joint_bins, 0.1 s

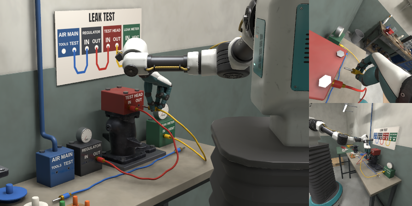R joints 1 66 82 37 -111 126, 265 -687 1015, 0 0 -100, -75 -66 0, 7, tips 14 34 124, 25 56 126, 7 57 125, -10 43 56, -22 42 51. Torso joints 452. Base. Camera 276 978 1411, 0 -97 -22, -100 0 1

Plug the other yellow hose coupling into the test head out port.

131 126 126 125 127 125 0 128 128 128 128 128 128 128 128 128 128 128 128 128 128 128 128 128 128 128
